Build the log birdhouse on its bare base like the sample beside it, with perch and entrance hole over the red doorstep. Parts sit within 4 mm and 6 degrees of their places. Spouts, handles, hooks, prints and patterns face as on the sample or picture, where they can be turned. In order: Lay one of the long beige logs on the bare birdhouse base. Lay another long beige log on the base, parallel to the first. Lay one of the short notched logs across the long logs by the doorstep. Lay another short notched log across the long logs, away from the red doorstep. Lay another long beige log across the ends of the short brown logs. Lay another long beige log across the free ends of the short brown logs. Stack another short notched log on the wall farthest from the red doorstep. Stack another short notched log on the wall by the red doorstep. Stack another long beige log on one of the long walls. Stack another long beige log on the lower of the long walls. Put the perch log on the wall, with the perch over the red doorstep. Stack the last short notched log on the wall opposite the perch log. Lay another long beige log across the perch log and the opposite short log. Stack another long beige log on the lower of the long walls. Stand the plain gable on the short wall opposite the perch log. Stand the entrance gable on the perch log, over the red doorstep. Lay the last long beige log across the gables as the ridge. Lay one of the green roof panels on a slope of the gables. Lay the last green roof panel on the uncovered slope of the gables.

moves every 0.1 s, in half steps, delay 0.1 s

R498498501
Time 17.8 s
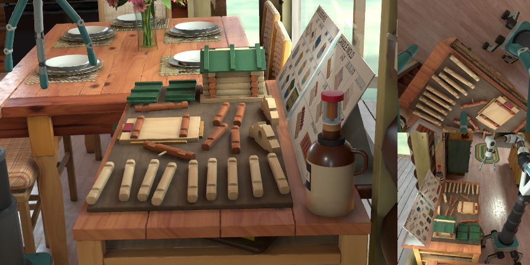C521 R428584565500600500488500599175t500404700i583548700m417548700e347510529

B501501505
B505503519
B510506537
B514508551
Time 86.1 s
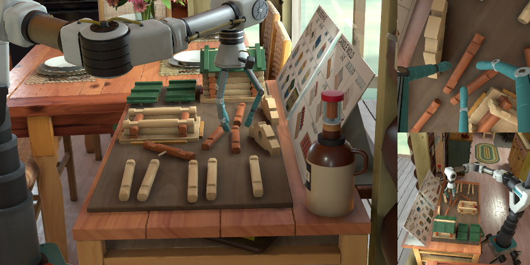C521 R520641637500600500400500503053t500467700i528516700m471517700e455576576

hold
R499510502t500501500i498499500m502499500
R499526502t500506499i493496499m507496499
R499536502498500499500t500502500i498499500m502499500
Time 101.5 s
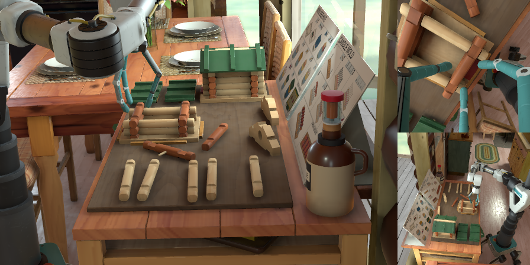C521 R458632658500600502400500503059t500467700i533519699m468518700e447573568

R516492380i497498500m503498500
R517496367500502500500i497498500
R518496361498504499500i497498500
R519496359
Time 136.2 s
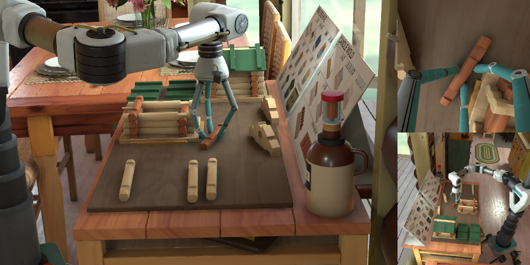C521 R508650644500600500406500533032t500485701i521514699m478514699e452579574

R496476502
R496454502
R497432501
R491416506500498500500
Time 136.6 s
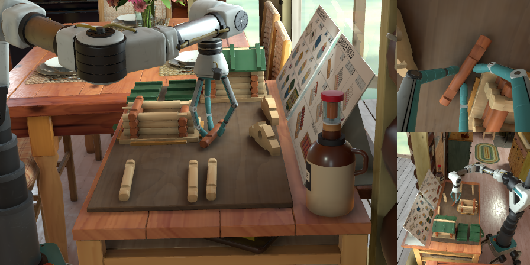C521 R508646644500600500406500533031t500484701i521514699m478513699e452578574

R481406516498492499500
R462412535498484499500
R441426553498472499500
R426452567500464500500
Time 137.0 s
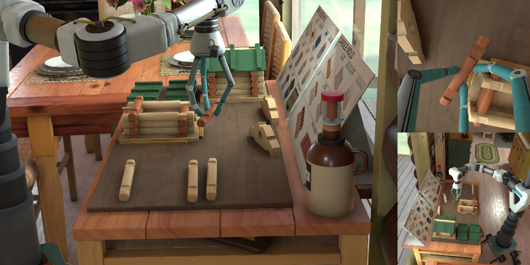C521 R504632647500600500404500528031t500484701i521514699m478513699e454575576

R418480571500460500500
R427500565500464500500
R443508550499474502500
R464510532499484502500
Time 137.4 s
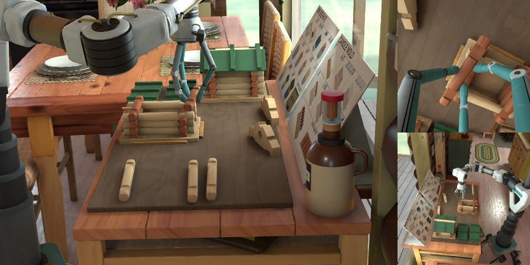C521 R493629658501600499400501507031t500484701i521514699m478513699e457576580

R481506516
hold
hold
hold
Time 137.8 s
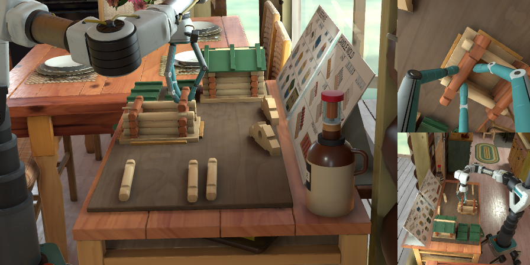C521 R489630660500600499400500502031t500484701i521514699m478513699e458577581

hold
R496506500500498500500
R494512499
R494518499
R496520500500498500500
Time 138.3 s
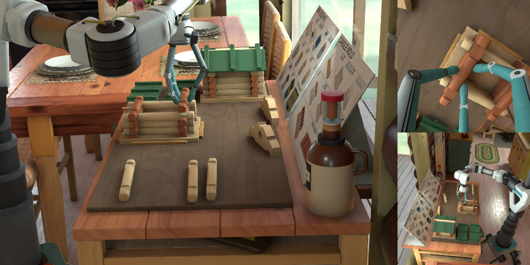C521 R489631660500600499400500501031t500484701i521514699m478513699e458577580

R497518501
R499514502
R496508502
hold
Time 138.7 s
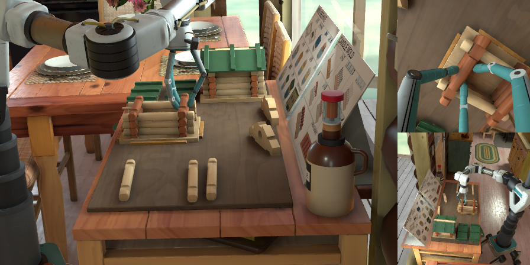C521 R489635660500600499400500500031t500484701i521514699m478513699e457578580

hold
hold
Rt500505499i500499500m501500500
R499500502t500502500m501500500
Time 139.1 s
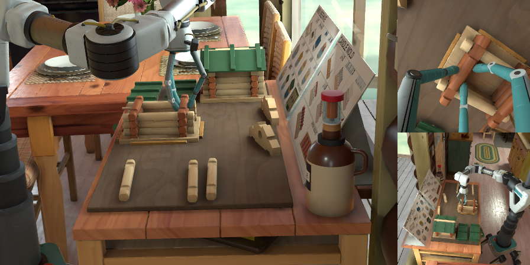C521 R489635660500600499400500500031t500484701i521514699m478513699e457578580

R497498501t500499500i501500500m499500500
R497494501t500499500i501500500m498500500
R497484501t500498500i502500500m497500500
R497470501t500498500i503501500m497501500
R499456494t500493499i506502500m495502500
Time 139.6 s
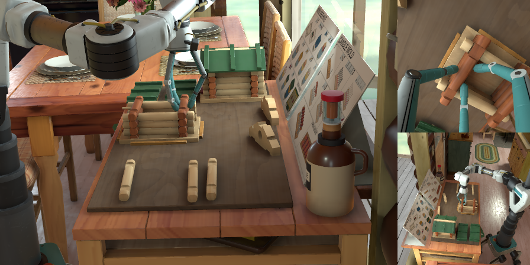C521 R489634660500600499400500500035t500482702i522515700m477514699e457578580

R501450484t500485498i510505500m491505500
R506458459i508503500
R510470431t500492499i504501500m495502500
R517484400500502500500t500499500i499499500m500499500
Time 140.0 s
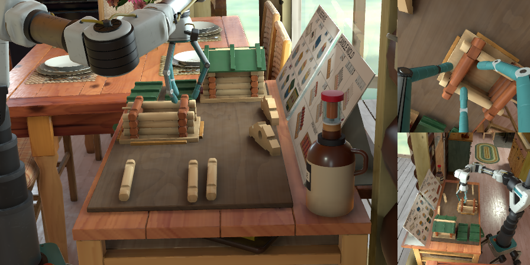C521 R490627656500600499400500500058t500467700i531519700m468519699e455575576

R522492377i497498500m502499500
R523496364i497498500m504498500
R525496358
R526496356
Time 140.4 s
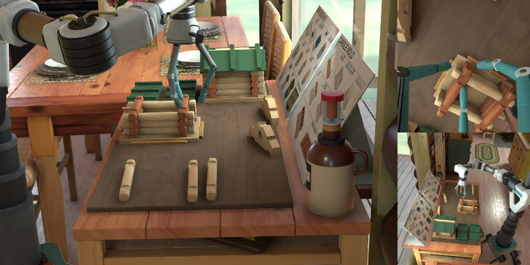C521 R494626636500600500400500501054t500467700i529517700m470517699e442571564

R526498356500502500500
R526502356
R525508358
R526522360
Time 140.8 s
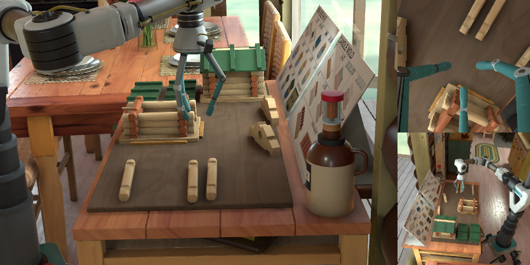C521 R499626612499600500400499502053t500467700i528516700m471516699e429565555

R523536364499502497500
R522552374
R519558387
R513554414e485502490
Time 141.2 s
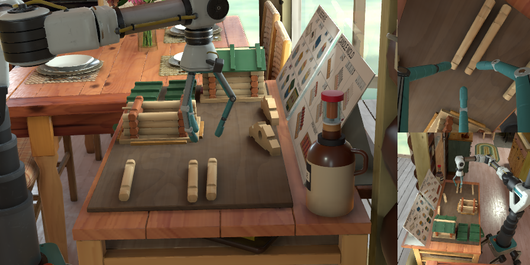C521 R503633590500600500400500503053t500467700i528516700m471516699e421562552

R509542440e490504496
R506524468
R500510486
hold
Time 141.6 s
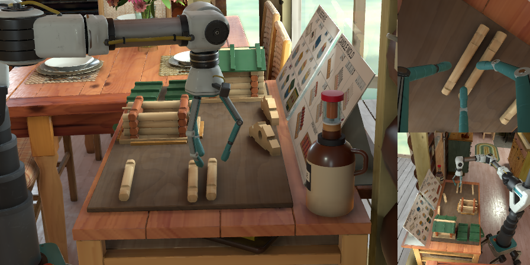C521 R505640580500600500400500503053t500467700i528516700m471516699e420562551

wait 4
R498496503
hold
hold
R498512503t500502500i499499500m501500500
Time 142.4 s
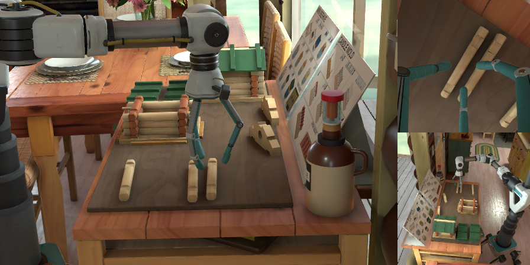C521 R505641580500600500400500503053t500467700i528516700m471516699e420562551

R498526503t500506499i493496499m506496499
R498540503499502502500t500503500i498499500m502499500
R499540502t500504499i496498499m504498499
R497536501t500499500i501501500m500501500
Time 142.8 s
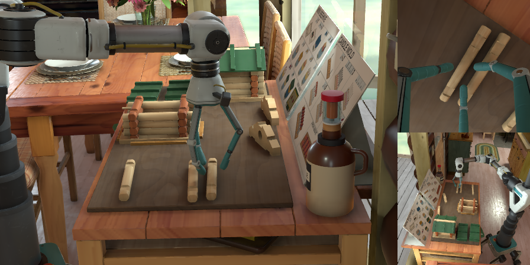C521 R505646580500600500400500504044t500472699i525514699m475514699e421563551

R496526502
R496514502m499500501
hold
hold
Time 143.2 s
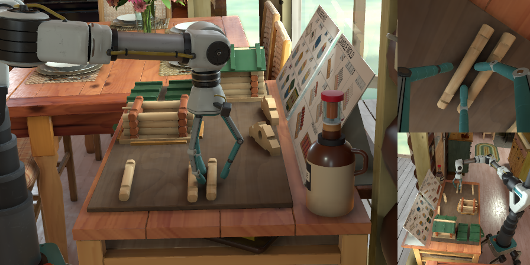C521 R505650580500600500400500504045t500471699i525515699m474515699e421563551

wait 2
Rt500503502i496498501m504498500
hold
Ri497498500m504498500
Rt500505501
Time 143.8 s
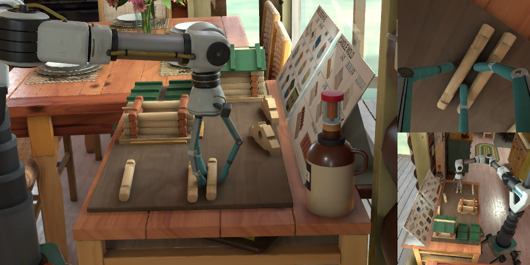C521 R505650580500600500400500504039t500474701i522513700m478513700e421563551

Rt500505500
Rt500506500
Rt500507499
Rt500507499
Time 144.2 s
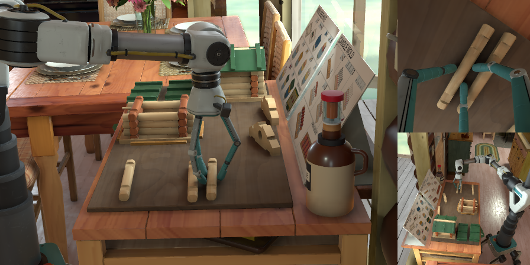C521 R505650580500600500400500504034t500480701i521512699m479512700e421563551

Rt500507499
Rt500507499i499499500
Rt500507499i499497501m500497500
Rt500508498i499495500m499496499
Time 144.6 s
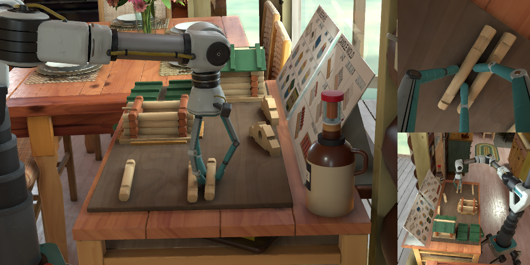C521 R505650580500600500400500504032t500484701i521514700m479514700e421563551

Rt500509498i499493500m500494499
Rt500510497i499492499m500492499
R499490502i499491498m501492499
R499478502
R497458505501494498500
R493434507500484500500
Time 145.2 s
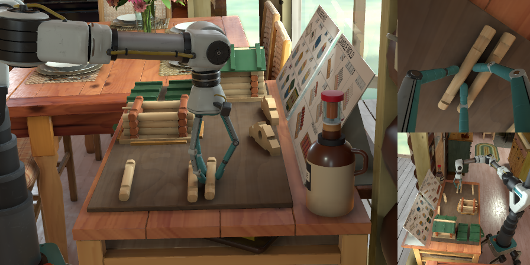C521 R505648580500600500400500504031t500484701i521512700m479513699e421563551

R489414517500472500500
R483404527500462500500
R477404540500456500500
R471412555500452500500
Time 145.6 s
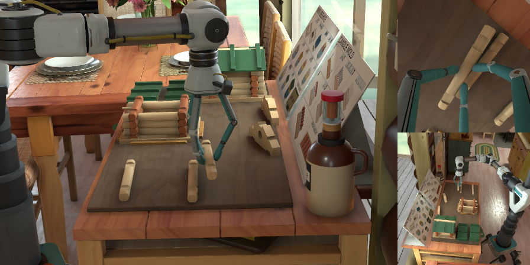C521 R504635583500600500401500488031t500484701i521512700m479513699e419561551

R465432568500452500500
R461456582500452500500
R457476588500452500500
R455488595500452500500
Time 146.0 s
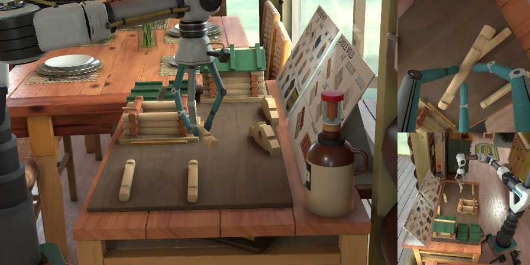C521 R498625594501600500408500461031t500484701i521512700m479513699e420561551

R453494598502452501500
R452496600502450501500
R450498599502452501500
R450498599500452500500
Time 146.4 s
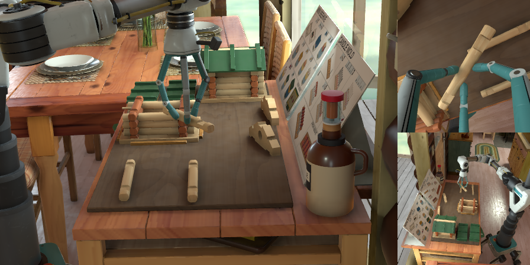C521 R491624610501600500422500437031t500484701i521512700m479513699e424563553

R450498599500452500500
R452496600500450500500
R453496598500450500500
R453496598502452501500
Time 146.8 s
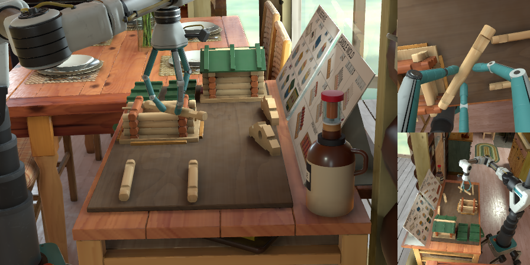C521 R483624626501600500443500418031t500484701i521512700m479513699e432566557

R456498590502452501500e550516533
R458498582502452501500e545512533
R464500569500452500500
R471506558500452500500
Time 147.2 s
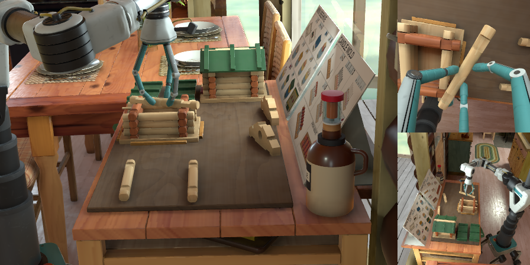C521 R477624641501600500468500405031t500484701i521512700m479513699e441569563

R478510543500454500500
R484512530502460501500
R488510519502472501500
R491504511500484500500
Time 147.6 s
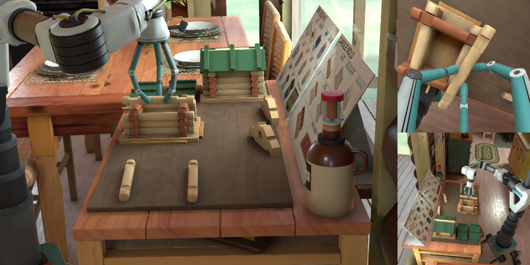C521 R473626648500600500493500400031t500484701i521512699m479513699e444571566

hold
hold
hold
hold
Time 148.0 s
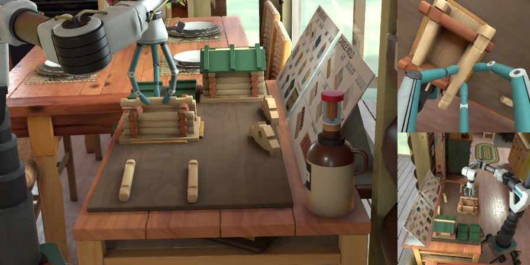C521 R473627649500600500497500400031t500484701i521512699m479513699e445572566

R500506500500502500500
R500514500
R500522500499502502500
R500522500
R499520502
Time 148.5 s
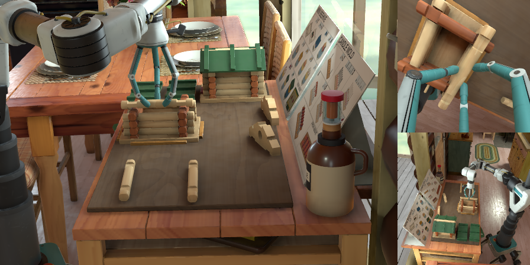C521 R473629648500600500496500400031t500484701i521512699m479513699e445572566

R497516501
hold
hold
hold
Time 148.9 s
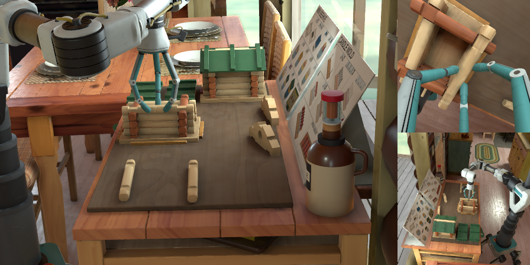C521 R473632648500600500496500400031t500484701i521512699m479513699e444573566

R498500503t500506499i499500500m500499500
Rt500502500i499500500m500499500
Rt500499500i501500500m499500500
R497494501t500498500i502499500
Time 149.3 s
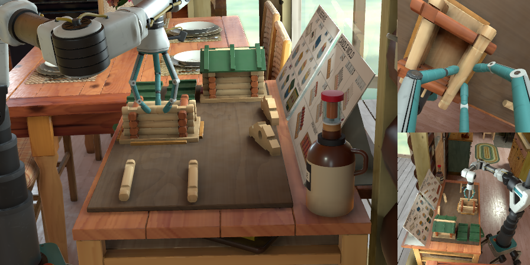C521 R473632648500600500496500400032t500484702i521514700m479514700e444573566

R497484501t500498500i503500500m498500500
R497472501500502500500t500498500i503500500m497501500
R499458494500512500500t500494499i505502500m494503500
R501452487500524500500t500485498i509505500m490505500
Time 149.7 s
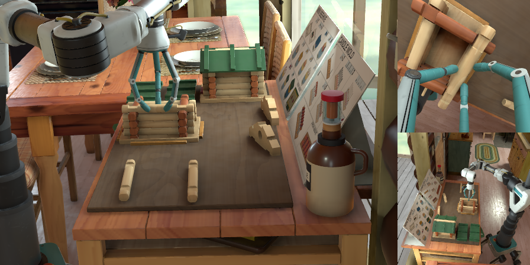C521 R473630648500600500496500400037t500481702i524514700m476515700e445572566

R505460473500538500500
R508472460501546498500t500492499i505503500m496502500
R514486443500550500500i500500499
R519492427498550499500i498499500m502498500
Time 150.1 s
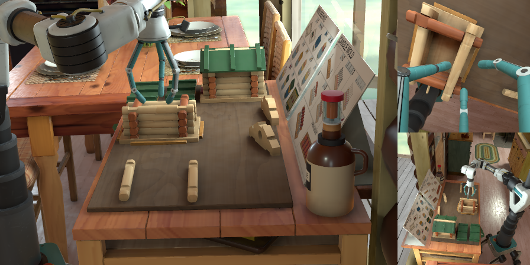C521 R475624643500600501475500403059t500467700i532518700m468519700e440569563

R523496413500550500500t500501500i497498500m503498500
R527498404500552500500m503498500
R528498395500552500500i498499500
R529496393498552499500
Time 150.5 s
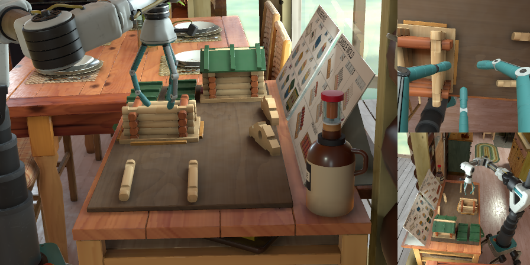C521 R479624629499600501448500415054t500468700i529517699m471517700e429565555

R530496391498550499500
R531496394498550499500e439476474
R529496393499550497500m501500500e443480478
R529498393499552497500e448484482
